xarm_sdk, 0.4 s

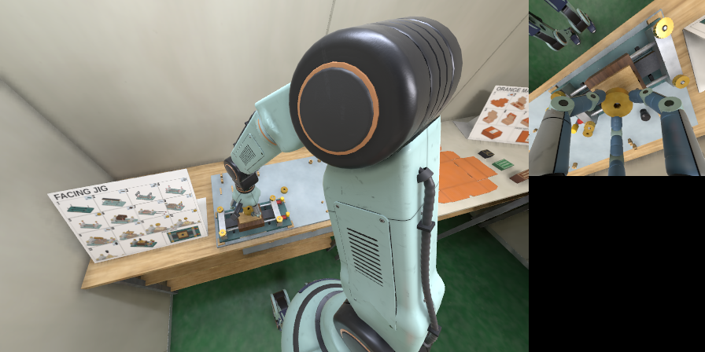R 361 175 131, 1 0 -100, 88 47 1, 39, tips 0 -27 146, 24 14 146, -24 13 146. Base. Camera 44 192 734, 59 -15 -79, -24 -97 0
arm.set_servo_cartesian([360.5, 175.3, 131.2, 179.6, 0.0, 118.0])
arm.set_gripper_position(230)
arm.move_thumb(0.0, -26.5, 146.2)
arm.move_index(23.5, 14.2, 145.7)
arm.move_middle(-24.3, 13.5, 146.0)
base.move(0.0, 0.0, 0.0)

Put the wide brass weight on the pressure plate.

arm.set_servo_cartesian([360.5, 175.3, 114.8, 179.6, 0.0, 118.0])
arm.set_gripper_position(143)
arm.move_thumb(0.0, -9.8, 139.7)
arm.move_index(3.6, 2.9, 136.3)
arm.move_middle(-3.5, 1.2, 135.3)
base.move(-0.1, 0.1, 0.0)
